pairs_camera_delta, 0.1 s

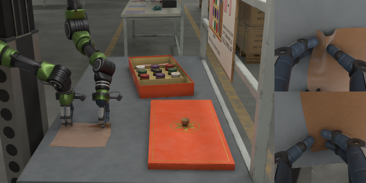R -295 129 1604, 2 94 34, -10 34 -94, 15, tips 0 -20 146, 12 9 146, -12 15 146. L -144 132 1588, 2 94 34, -9 34 -94, 22, tips 0 20 146, 12 -11 147, -12 -27 146. Base. Camera 1480, -2 -94 -34

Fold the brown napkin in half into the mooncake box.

R: position x=-1 y=+3 z=+0 rotation rx=-0.4 ry=-0.1 rz=+0.1 grip=-10 thumb thumb_x=+0 thumb_y=+5 thumb_z=-1 index index_x=+0 index_y=-5 index_z=+0 middle middle_x=+0 middle_y=-5 middle_z=+0 | L: position x=+0 y=+3 z=+3 rotation rx=+0.6 ry=+0.0 rz=+0.0 grip=-17 thumb thumb_x=+0 thumb_y=-6 thumb_z=-1 index index_x=+0 index_y=+5 index_z=+0 middle middle_x=+0 middle_y=+0 middle_z=+1 | base forward=+0 left=+0 turn_left=+0.0
